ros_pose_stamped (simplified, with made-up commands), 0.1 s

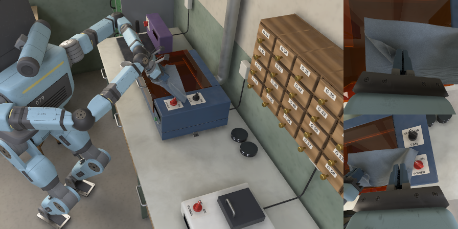R 598 355 1190, 52 48 -71, 68 -73 0, 3. L 488 515 1095, 56 36 -74, 54 -84 0, 2. Camera 1219 -837 2205, -32 65 -69, 90 45 1
right_pose: {position: {x: 0.5983, y: 0.3550, z: 1.1899}, orientation: {x: -0.861, y: -0.337, z: -0.355, w: 0.140}}
right_gripper: {position: 0.0030}
left_pose: {position: {x: 0.4883, y: 0.5149, z: 1.0954}, orientation: {x: -0.896, y: -0.261, z: -0.345, w: 0.103}}
left_gripper: {position: 0.0019}

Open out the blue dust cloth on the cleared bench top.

right_pose: {position: {x: 0.5982, y: 0.3548, z: 1.1901}, orientation: {x: -0.861, y: -0.337, z: -0.355, w: 0.140}}
right_gripper: {position: 0.0061}
left_pose: {position: {x: 0.4860, y: 0.5178, z: 1.0844}, orientation: {x: -0.896, y: -0.260, z: -0.345, w: 0.101}}
left_gripper: {position: 0.0016}
